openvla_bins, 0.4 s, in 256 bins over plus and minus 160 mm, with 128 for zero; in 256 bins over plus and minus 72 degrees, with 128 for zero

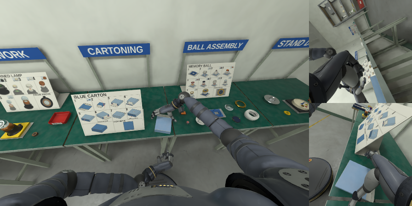R 65 125 731, -5 85 53, -99 -13 10, 96, tips 15 -36 106, 21 130 107, 4 128 109, -13 128 107, -31 122 88. L 80 300 638, 25 -60 76, -97 -14 21, 0, tips 21 -44 80, 18 -47 124, 6 -43 75, -10 -40 66, -22 -39 60. Base. Head -6 50. Camera 712, 0 -64 -77

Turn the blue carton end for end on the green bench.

128 143 145 128 128 128 255 128 134 134 128 122 133 128 122 134 128 121 134 129 126 131 128 128 128 128 128 128 0 128 128 128 128 128 128 128 128 128 128 128 128 128 128 128 128 128 128 128 128
